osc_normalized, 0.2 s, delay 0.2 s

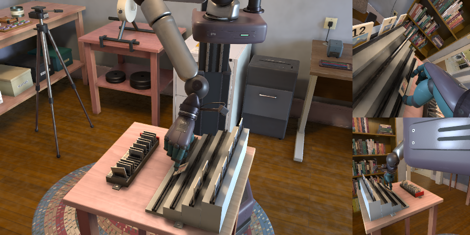R 570 -144 67, -2 -9 -100, 94 -35 1, 37, tips 15 11 124, 15 82 126, 7 43 74, -10 40 66, -22 40 59. Base. Camera 1408 -150 720, -86 -1 -51, -2 100 2

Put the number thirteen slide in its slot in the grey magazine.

[0.003, 0.002, -0.063, 0.000, 0.000, 0.000, 0.24, 0.000, 0.000, 0.000, 0.000, 0.000, 0.000, 0.000, 0.000, 0.000, 0.000, 0.000, 0.000, 0.000, 0.000, 0.000, 0.000, 0.000, 0.000]
